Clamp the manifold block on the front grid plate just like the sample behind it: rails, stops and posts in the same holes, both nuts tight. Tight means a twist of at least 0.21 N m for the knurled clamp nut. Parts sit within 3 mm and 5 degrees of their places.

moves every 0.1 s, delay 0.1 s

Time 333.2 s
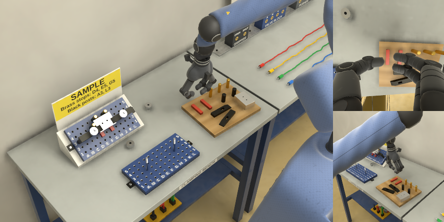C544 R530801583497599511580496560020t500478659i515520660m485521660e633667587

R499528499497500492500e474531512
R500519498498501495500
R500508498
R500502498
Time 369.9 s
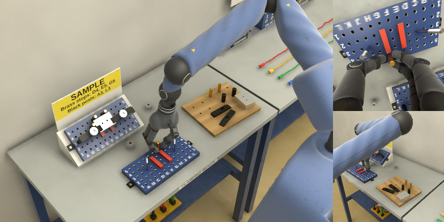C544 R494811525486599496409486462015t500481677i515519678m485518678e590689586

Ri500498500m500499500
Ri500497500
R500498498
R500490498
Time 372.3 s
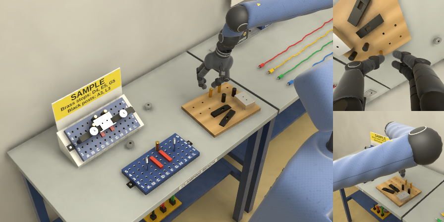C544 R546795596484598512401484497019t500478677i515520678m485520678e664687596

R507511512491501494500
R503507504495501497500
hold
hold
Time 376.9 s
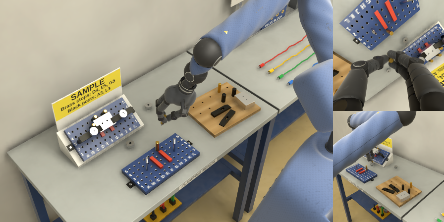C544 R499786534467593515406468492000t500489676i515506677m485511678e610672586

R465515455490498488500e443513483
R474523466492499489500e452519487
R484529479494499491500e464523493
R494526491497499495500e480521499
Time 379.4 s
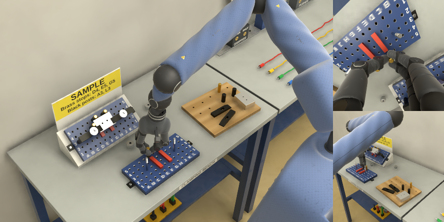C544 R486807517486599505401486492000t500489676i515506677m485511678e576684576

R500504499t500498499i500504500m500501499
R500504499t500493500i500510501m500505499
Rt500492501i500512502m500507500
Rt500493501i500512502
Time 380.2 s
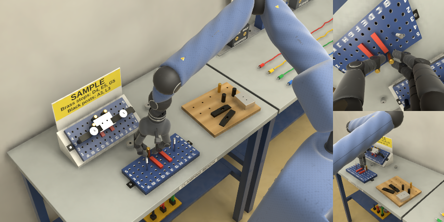C544 R486808517486599505401486492016t500481676i515520678m485518678e576685577

hold
R500497498
R500488498
R501478500500500501500e509487499
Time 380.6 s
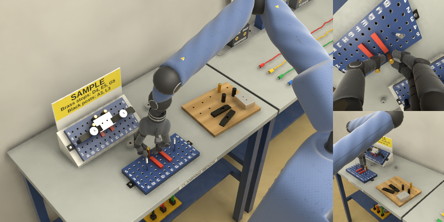C544 R486808517486599505401486492014t500481677i515518678m485518678e576685577

R505472505501500504500e520483504
R511471511503500508500e532484510
R523475525505500512500e549489520
R532482537507500514500t500497500i500502500m500502500e562494526
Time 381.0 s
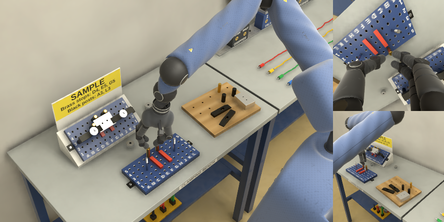C544 R488798519480598507402481492014t500481677i515518678m485518678e584678578

R537488544509500513500e565499527
R537492544510500510500t500498500e560502522
R536494544509501506500e556503518
R536496543508501502500e553504515
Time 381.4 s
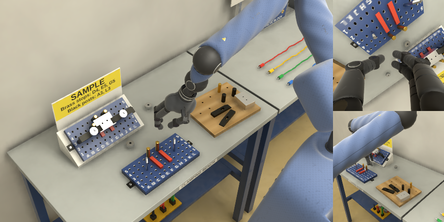C544 R502792538462591518407464488018t500479677i515520678m485519678e610676588

R536497544507501499500e551505513
R536498546506501497500e550506511
R536498545505501496500e550507509
R537499545505501496500e550508507
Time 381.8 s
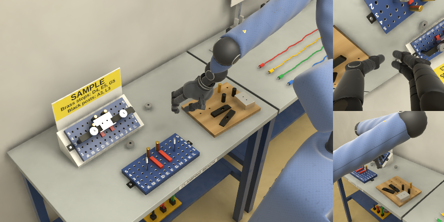C544 R518791557462588527408464486019t500479677i515520678m485519678e632677593

R536499545504501496500e549509505
R536500545504501495500e548511505
R536501545501500494500e546513502
R536502546497500492500e545514501
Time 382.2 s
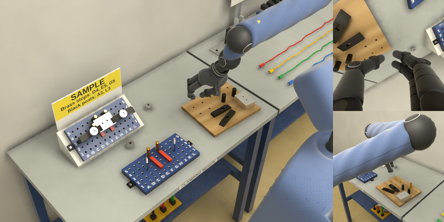C544 R534791577467589532406470485019t500479677i515520678m485519678e654681595

R535502547492500489500e539514501
R535505546487500488500e531515501
R531508542484499488500e521514502
R526510537483499490500e509513503
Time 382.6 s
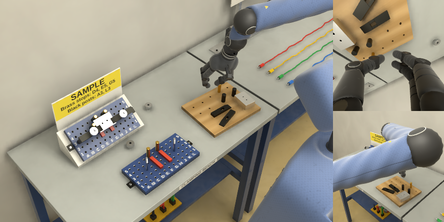C544 R550793597480596521403482487019t500479677i515520678m485520678e671686595

R517512525486500492500
R510511514491500495500
R504506504496500497500
R501501500499500499500
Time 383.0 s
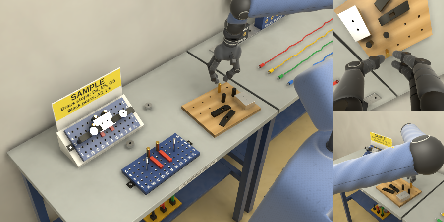C544 R558799609490600500401490488019t500479677i515520678m485520678e672691596

hold
hold
R500507498
R500515498
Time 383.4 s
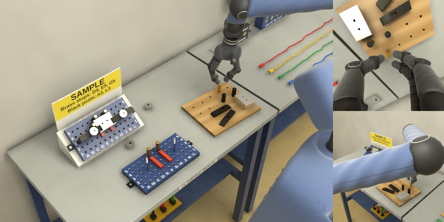C544 R559799609491600499401491488019t500479677i515520678m485520678e672691597

R499518498
R499515499t500504500i500496500m500496500
R500509498t500505500i500495500
R500503498t500505500i500495500m500496500
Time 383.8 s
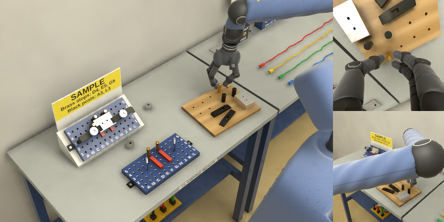C544 R559807609491600499401491488017t500479677i515519678m485519678e671695598

Rt500505500i500495500m500496500
Rt500505500i500495500m500496500
R500498499t500505500i500495500m500496500
Rt500505500i500495500m500495500
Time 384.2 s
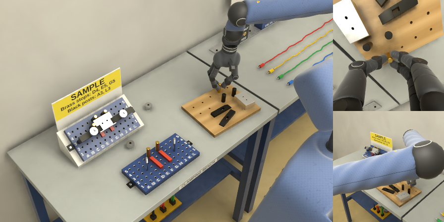C544 R559808609491600499401491488005t500486677i515513678m485514678e671696598

Rt500500499i500495500m500495500
Rt500499500m500495500
Rt500504499i500497499m500499499
R500495499t500508497i500496497m500498498
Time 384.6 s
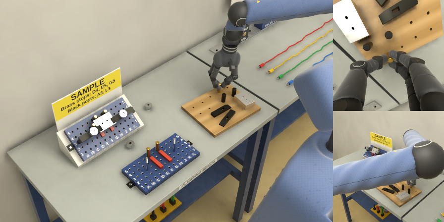C544 R559808609491600499401491488001t500486677i515509679m485510679e671695598

R500491499t500508497e500495498
R500485498i500496498m500496498
R500480498t500506498m500496499
R500475498
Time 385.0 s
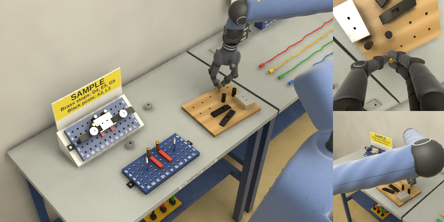C544 R559805609491600499401491488000t500489676i515507677m485511678e671693597

R497470496502500500500
R489467482509500504500e503483493
R479469467516501507500
R471474455518501509500
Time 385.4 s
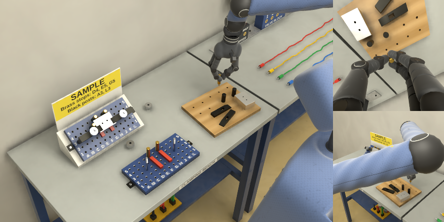C544 R557793607489599504401489488000t500490676i515507677m485511678e673688595

R466483450515501510500e480486498
R465491449511500510500e471487498
R465494449507499508500e466488499
R465495449502499507500e462490498
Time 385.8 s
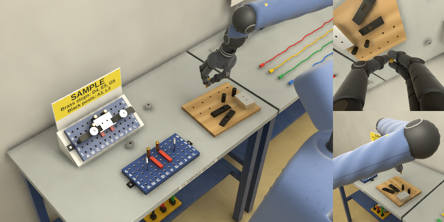C544 R543786587476593527403479486000t500490676i515507677m485511678e664679593

R464496448499499505500e460491499
R465497449497499504500e458493498
R464498449496499504500e458494496
R464498450495499503500e458496495
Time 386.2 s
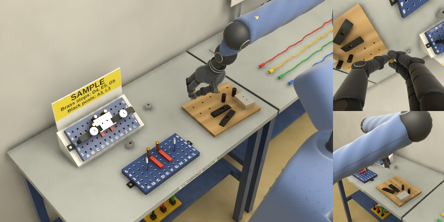C544 R528784566469591527405472485000t500490676i515507677m485511678e644674592

R465498450495498503500e458498494
R464498450495498502500e456498493
R464500450494499501500e454500491
R464501450493499499500e454502490
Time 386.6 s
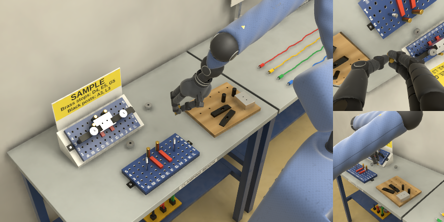C544 R512784545465591521407468485000t500490676i515507677m485511678e623670588

R464501450492498497500e453504488
R463501450490498494500e450505485
R464505452490499491500e447508483
R466512455491499489500e444514482
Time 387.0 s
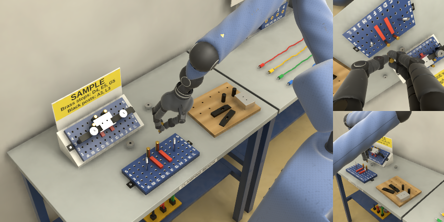C544 R497785524470595510405471487000t500490676i515507677m485511678e601670581

R471519462493499489500e448517483
R482526476495500493500e465520491
R494528491498500498500
R502524499
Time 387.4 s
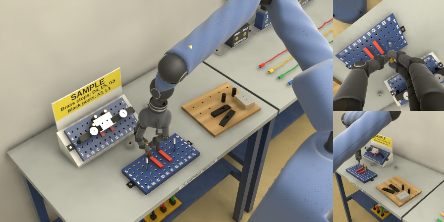C544 R485794509484599500402484489000t500490676i515507677m485511678e579675574

R502515500
R500508499
hold
hold
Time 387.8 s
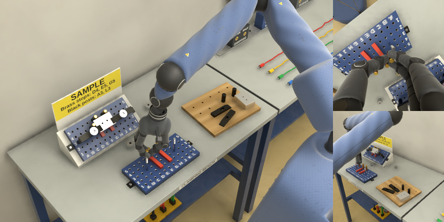C544 R485802509484599499402484489000t500490676i515507677m485511678e577681575

hold
hold
hold
R501499499
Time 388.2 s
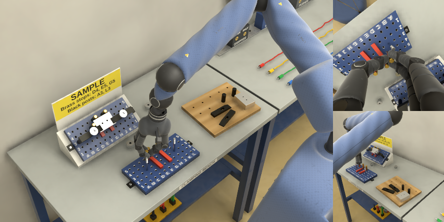C544 R485802509484599499402484489000t500490676i515507677m485511678e577681575

hold
hold
hold
R500501499502500500500
R501503499503500499500
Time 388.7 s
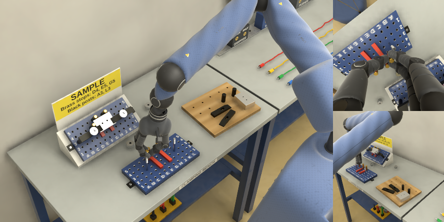C544 R485802509484599499402484489000t500490676i515507677m485511678e577681576

R501505499
R500507499501500500500
R500510499
R500510498
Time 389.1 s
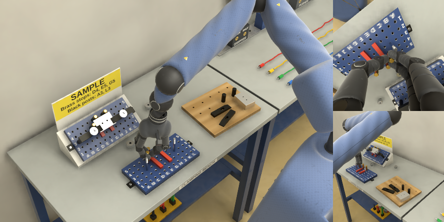C544 R486804509484599502402485488000t500490676i515507677m485511678e575682575

R500506498
R500502498
Re499499499
hold
